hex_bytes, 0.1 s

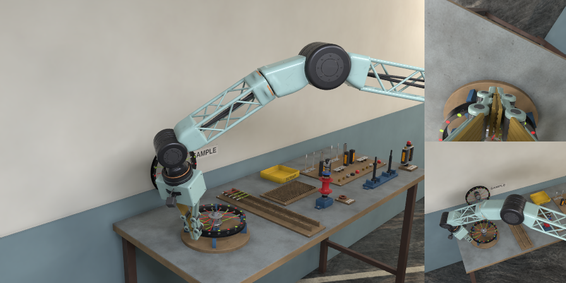R -57 659 1230, 18 93 32, -87 0 50, 0. Base. Camera 733, 0 28 96, 100 0 0

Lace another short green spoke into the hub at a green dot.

7EE80280A800800800FFF800800800
